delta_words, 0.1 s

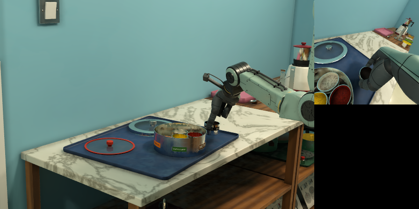R 213 487 1691, -33 94 8, 23 0 97, 31, tips 20 21 148, 20 90 150, 8 53 80, -14 50 71. Base. Camera 566, 1 24 97, 100 -3 0

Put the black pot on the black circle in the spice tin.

R left 17 up 39 near 6 cw 2 close 15t501515498i502485498m500501497r500501497
